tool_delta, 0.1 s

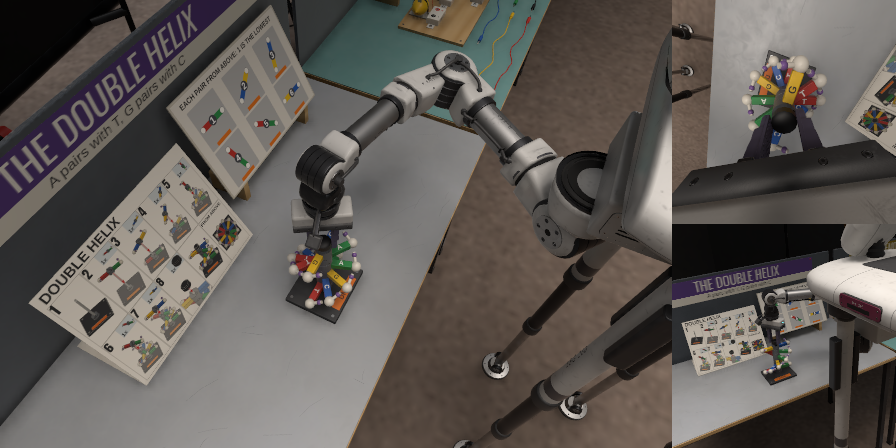R -28 841 525, 0 100 0, -100 0 -9, 33. Base. Camera 1803, 0 83 56, 100 0 0

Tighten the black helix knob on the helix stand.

R499499500500500557490 B500500500
